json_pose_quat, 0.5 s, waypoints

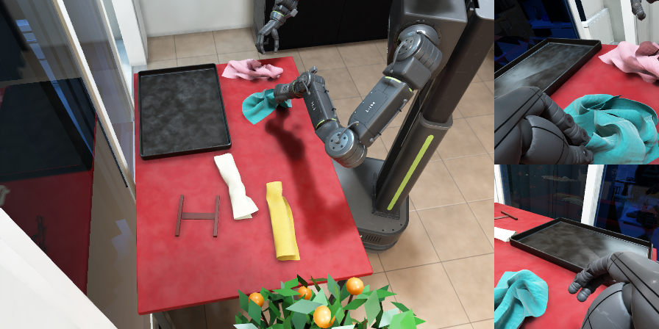R 531 -124 142, -24 52 -82, 85 53 9, 40, tips 12 13 104, 20 65 105, 6 65 105, -8 34 55, -18 33 50. L 435 78 98, -2 -34 -94, -100 7 -1, 0, tips 12 -31 106, 20 -39 104, 7 -40 106, -9 -36 47, -18 -35 43. Base. Camera 330 1171 1161, 13 -58 -81, -97 -23 1
{"right": {"position": [0.531, -0.124, 0.142], "rotation": [0.242, -0.451, -0.840, -0.181], "gripper": 0.040, "thumb": [0.012, 0.013, 0.104], "index": [0.020, 0.065, 0.105], "middle": [0.006, 0.065, 0.105], "ring": [-0.008, 0.034, 0.055], "little": [-0.018, 0.033, 0.050]}, "left": {"position": [0.435, 0.078, 0.098], "rotation": [0.126, 0.670, -0.722, 0.122], "gripper": 0.000, "thumb": [0.012, -0.031, 0.106], "index": [0.020, -0.039, 0.104], "middle": [0.007, -0.040, 0.106], "ring": [-0.009, -0.036, 0.047], "little": [-0.018, -0.035, 0.043]}, "base": [0.000, 0.000, 0.000]}

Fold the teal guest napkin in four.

{"left": {"position": [0.453, 0.110, 0.178], "rotation": [0.113, 0.617, -0.757, 0.184], "thumb": [0.014, -0.049, 0.099], "index": [0.018, -0.033, 0.102], "middle": [0.005, -0.032, 0.102]}}
